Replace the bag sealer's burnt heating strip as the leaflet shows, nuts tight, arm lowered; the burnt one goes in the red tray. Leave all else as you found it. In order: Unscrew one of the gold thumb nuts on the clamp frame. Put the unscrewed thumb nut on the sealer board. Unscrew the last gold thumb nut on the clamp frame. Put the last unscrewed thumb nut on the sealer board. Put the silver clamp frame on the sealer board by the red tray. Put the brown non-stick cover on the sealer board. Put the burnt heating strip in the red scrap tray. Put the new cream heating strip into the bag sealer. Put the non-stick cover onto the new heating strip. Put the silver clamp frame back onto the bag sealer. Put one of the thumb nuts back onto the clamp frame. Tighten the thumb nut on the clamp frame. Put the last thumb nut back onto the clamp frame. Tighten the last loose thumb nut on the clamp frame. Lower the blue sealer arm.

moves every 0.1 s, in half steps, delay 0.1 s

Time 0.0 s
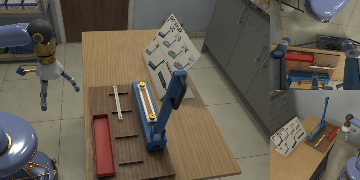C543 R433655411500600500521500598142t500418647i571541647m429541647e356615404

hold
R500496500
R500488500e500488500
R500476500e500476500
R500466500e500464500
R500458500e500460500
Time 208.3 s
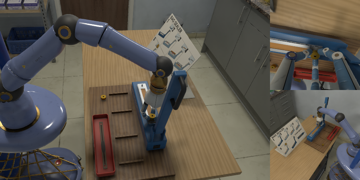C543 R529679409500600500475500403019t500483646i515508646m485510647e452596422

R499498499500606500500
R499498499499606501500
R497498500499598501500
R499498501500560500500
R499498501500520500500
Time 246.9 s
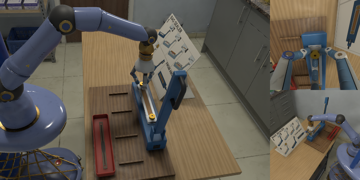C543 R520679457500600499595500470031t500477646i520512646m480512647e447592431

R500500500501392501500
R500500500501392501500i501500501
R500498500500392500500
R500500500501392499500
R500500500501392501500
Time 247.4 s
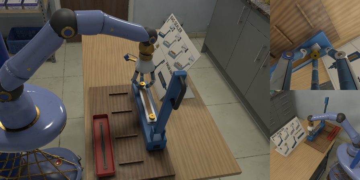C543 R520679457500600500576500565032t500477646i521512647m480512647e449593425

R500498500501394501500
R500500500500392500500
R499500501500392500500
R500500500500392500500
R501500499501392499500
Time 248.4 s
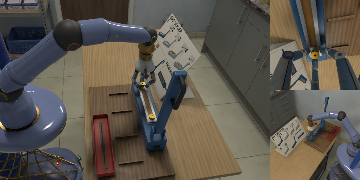C543 R520679457500600500407500538032t500477646i521512647m480512647e454596413

R500500500501392501500
R500500500501400501500
R500500500500438500500
hold
hold
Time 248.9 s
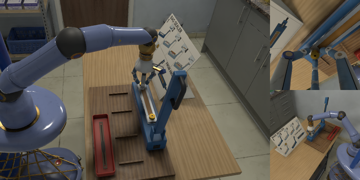C543 R520679457500600500412500453032t500477646i521512647m480512647e457600409

hold
Rt500502501i497498500m502498500
R500500500500504500500t500504501i495497500m504497500
Rt500504500i495497499m504497500
R500498500500506500500t500506500i495497500m505497500
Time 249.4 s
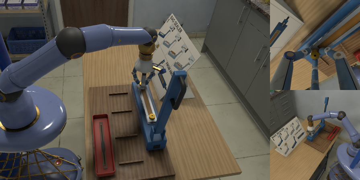C543 R520679457500600499412500453026t500479647i518510647m482510647e457600409

R500498500500516500500t500506500i499499500m505497500
R500500500500530500500t500503499i495497498m505498498
R499500499500560500500t500509495i487493493m512493493
R499500499500590500500t500514491i479489487m518488488
R499500499500604500500t500516491i478489487m519487487
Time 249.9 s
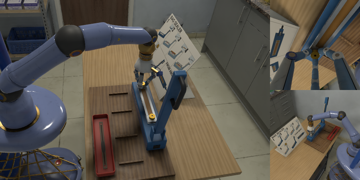C543 R520679457500600500401500487020t500482647i516508647m485510647e456598410

R499498501500608500500i479490488m518488488
R499498501500608500500
R500498500499608501500
R500498500499608501500
R499498501499606499500
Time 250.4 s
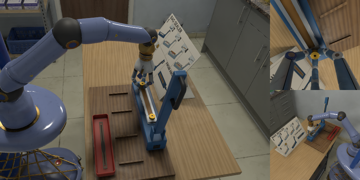C543 R520679457499600500437500577019t500482646i516508646m485509646e453595416

R497498500499606499500
R500498500500608500500
R500498500500608500500
R500498500499606501500
R500498500499606501500
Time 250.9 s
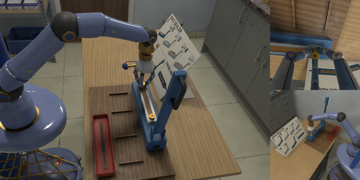C543 R520679457500600500532500595019t500482646i515508646m485509646e450593422

R500498500500608500500
R500498500500608500500
R500498500500608500500
R500498500499608499500
R500498500499608499500
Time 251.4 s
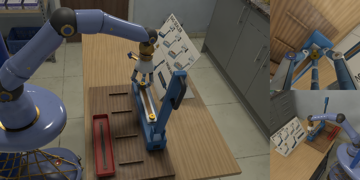C543 R520679457500600500597500522019t500482646i515508646m485509646e448593427

R500498500500608500500
R500498500500606500500
R500498500500606500500
R500498500500608500500
R500498500500608500500
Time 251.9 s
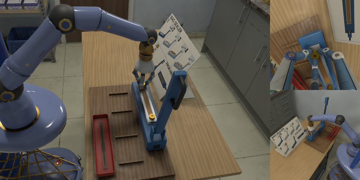C543 R520679457500600500570500429019t500482646i515508646m485509646e446592433

R500498500499606499500
R500498500497608500500
R500498500500608500500
R501498499500606500500
R501498499500600500500
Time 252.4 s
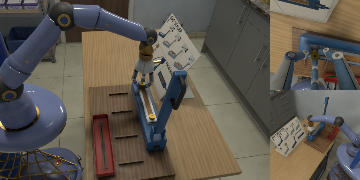C543 R520679458500600500477500403019t500482646i515509646m485509646e444593439

R500498500499562499500
R500498500499522499500t500515493i480491489m519487489
hold
hold
hold
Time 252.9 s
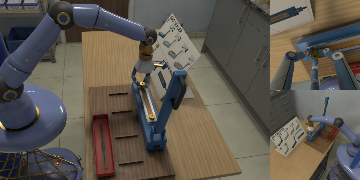C543 R520679458500600500442500418019t500483646i514510646m484508646e443594442

hold
R500498500500498500500t500508497i490494495m510494495
R500498500500494500500t500501500i500499500m501500500
R500498500500488500500t500499500i501500500m499500500
R500498500500476500500t500499500i501501500m499501500
R499500499500442500500t500498499i501501499m499501499
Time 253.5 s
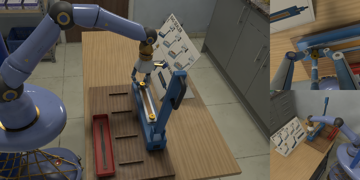C543 R520679458500600500446500416023t500481647i516511647m482509647e443594441

R499500499500408500500t500498499i502501499m498501499
R499500499501394501500t500497499i503501499m498502499
R500498500501392501500t500498500i503501500m498502500
R500498500500392500500
R499500499500392500500t500499501i502500501
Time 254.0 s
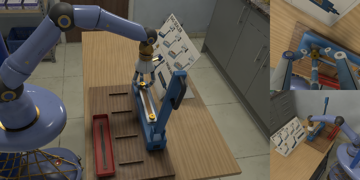C543 R520679457500600500523500403029t500477646i519512646m480511646e445593437

R499500499501392501500
R500500500501392501500
R500500500500394500500
R500500500500394500500
R500500500501392501500
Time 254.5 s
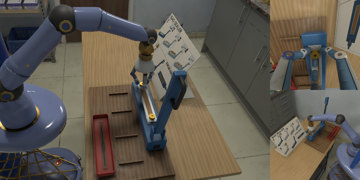C543 R520679457500600499595500469031t500476647i521512647m479511646e447592431

R500500500501392501500
R500498500501392501500
R500498500500392500500
R500500500500392500500
R500500500500392500500
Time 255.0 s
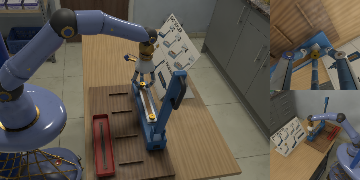C543 R520679457500600500576500565031t500476647i521512647m479511646e449593425

R500500500501392501500
R500500500501392501500
R500500500501394499500
R500498500501392499500
R500498500500392500500
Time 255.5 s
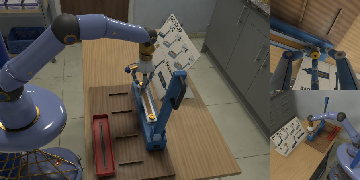C543 R520679457500600500484500599031t500476647i521512647m479511646e451594419

R500500500500392500500
R500500500500392500500
R500500500500392500500
R500500500500394500500
R499500501500394500500
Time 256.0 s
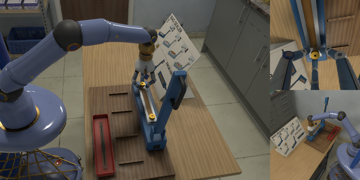C543 R520679457500600500407500538031t500476647i521512647m479511646e454597414

R500498500503392500500
R500498500503398500500
R499500499500436500500
hold
hold
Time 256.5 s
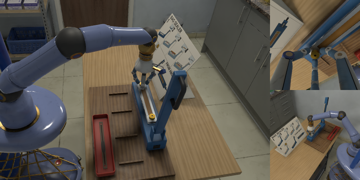C543 R520679457500600500412500453031t500476647i521512647m479511646e457599409

hold
R500500500500502500500t500505500i496497500m504498501
R500500500500504500500
R500500500500506500500t500505500i495497500m504498500
R500498500500506500500t500501500i495497500m505497500
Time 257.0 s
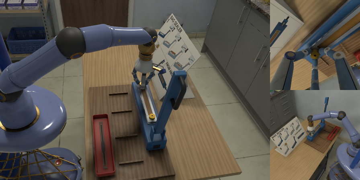C543 R520679457500600500412500453025t500480647i518510647m482510647e457599409

R500498500500514500500i499500500m505497500
R500500500500528500500t500505498i495497497m505497497
R500500500500560500500t500511495i488493493m512493493
R500500500500592500500t500513494i484492491m514491491
R500500500500606500500t500513494i483492491m514490491
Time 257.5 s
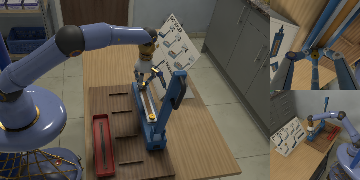C543 R520679457500600500401500487020t500482646i517508646m485510647e456598410

R499498501500608500500t500514493i482491490m516489490
R497498500499606501500t500515493i480490489m517488489
R497498500499606501500t500516492i479490488m518487488
R500498500499608499500
R499498501499608499500
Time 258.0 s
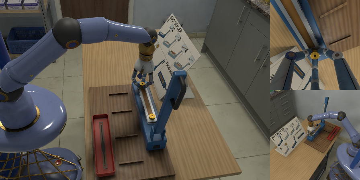C543 R520679457500600500436500577019t500482646i516508646m485509646e453595416

R499498501500608500500
R500498500501608501500
R500498500500606500500
R500498500499606501500
R500498500499608501500
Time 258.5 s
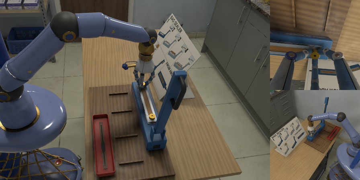C543 R520679457500600500532500595019t500482646i515508646m485508646e450593422

R500498500500608500500
R500498500500608500500
R500498500500606500500
R500498500499606499500
R500498500499608499500
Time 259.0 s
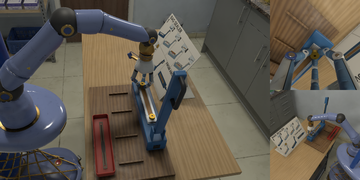C543 R520679457500600500597500523019t500482646i515508646m485508646e448593427

R500498500500608500500
R500498500500608500500
R500498500500608500500
R500498500500608500500
R500498500499606499500
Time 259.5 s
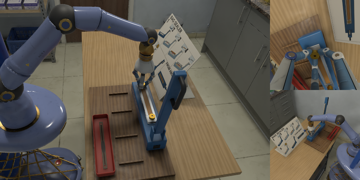C543 R520679458500600500570500429019t500482646i515509646m485508646e446593433

R500498500499606499500
R500498500500608500500
R500498500500608500500i481489489
R500498500500608500500
R500498500499600499500
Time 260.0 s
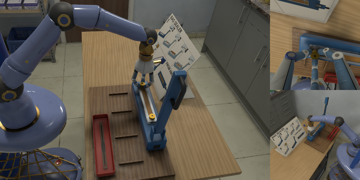C543 R520679458500600500477500403019t500482646i515509646m485509646e444593439

R500498500497562500500
hold
R501498499500502500500t500514494i484491491m516489491
Rt500511495i487493493m513490492
Rt500509497i490494495m510493495
R500498500500498500500t500503499i496498499m504497499
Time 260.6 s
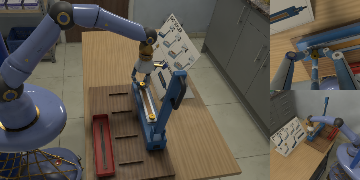C543 R520679458500600500443500418020t500482646i515509646m484509646e443594442

R500498500500496500500t500500499i501500500m501500500
R500500500500488500500t500499499m500500499
R500500500500474500500t500498499i501501499m499501499
R500500500500440500500t500498500i502501499m498501499
R500500500500408500500t500497500i503501499m497502499
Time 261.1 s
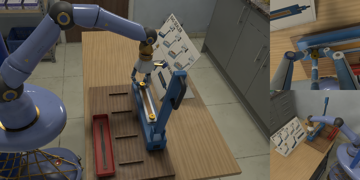C543 R520679458500600500451500413024t500480646i517510647m482510647e444594441

R499500499501394501500i503501500
R499500499501390501500m498501500
R500498500500390500500
R500498500500390500500
R499500499501390501500t500499501
